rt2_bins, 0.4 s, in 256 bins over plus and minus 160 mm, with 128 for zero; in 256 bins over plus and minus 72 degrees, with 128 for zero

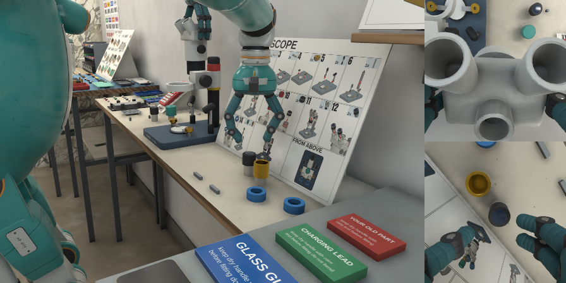R 450 -332 92, -1 -1 -100, -82 57 0, 44, tips 0 -31 145, 12 30 146, -12 30 147. L 539 107 290, 1 0 -100, 2 100 0, 92, tips 0 54 146, 12 -55 147, -12 -54 147. Base. Camera 34 -898 305, 46 83 -31, 87 -49 0

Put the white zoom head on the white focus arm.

0 128 128 128 128 128 128 166 128 128 128 128 128 128 128 128 128 96 94 153 128 128 128 100 128 128 128 128 128 128 128 128 128 128 128 128
